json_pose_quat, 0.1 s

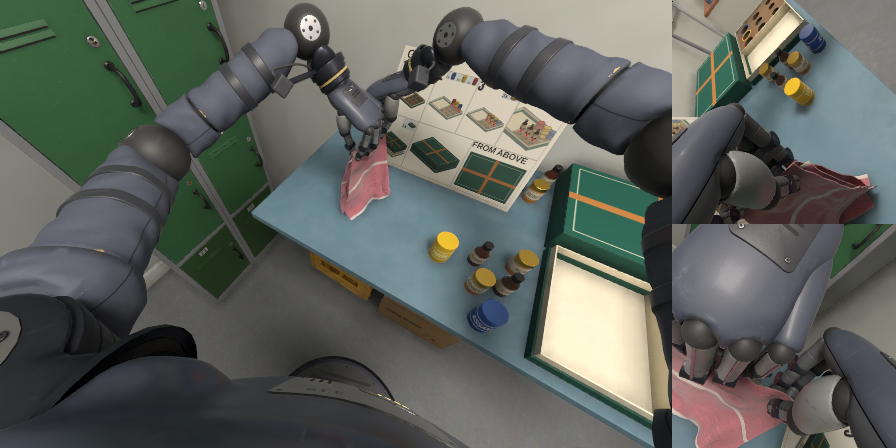R 630 50 204, 0 0 -100, 30 95 0, 0, tips 15 36 125, 21 51 126, 4 52 125, -12 47 121, -28 49 109. L 544 77 205, 10 -4 -99, 31 95 0, 0, tips 14 -36 125, 21 -52 126, 3 -50 127, -12 -47 122, -27 -49 110. Base. Head 14 55. Camera 120 18 549, 56 14 -82, 24 -97 0
{"right": {"position": [0.630, 0.050, 0.204], "rotation": [0.000, -0.152, -0.988, -0.001], "gripper": 0.000, "thumb": [0.015, 0.036, 0.125], "index": [0.021, 0.051, 0.126], "middle": [0.004, 0.052, 0.125], "ring": [-0.012, 0.047, 0.121], "little": [-0.028, 0.049, 0.109]}, "left": {"position": [0.544, 0.077, 0.205], "rotation": [0.052, 0.156, 0.986, -0.010], "gripper": 0.000, "thumb": [0.014, -0.036, 0.125], "index": [0.021, -0.052, 0.126], "middle": [0.003, -0.050, 0.127], "ring": [-0.012, -0.047, 0.122], "little": [-0.027, -0.049, 0.110]}, "base": [0.000, 0.000, 0.000], "head": [0.246, 0.960]}

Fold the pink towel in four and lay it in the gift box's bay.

{"right": {"position": [0.630, 0.050, 0.251], "rotation": [0.001, -0.152, -0.988, 0.000], "thumb": [0.017, 0.057, 0.117], "index": [0.020, 0.042, 0.122], "middle": [0.005, 0.047, 0.123], "little": [-0.027, 0.049, 0.109]}, "left": {"position": [0.544, 0.077, 0.252], "rotation": [0.051, 0.155, 0.986, -0.010], "thumb": [0.017, -0.057, 0.117], "index": [0.020, -0.041, 0.122], "middle": [0.005, -0.041, 0.123], "ring": [-0.012, -0.048, 0.122]}}
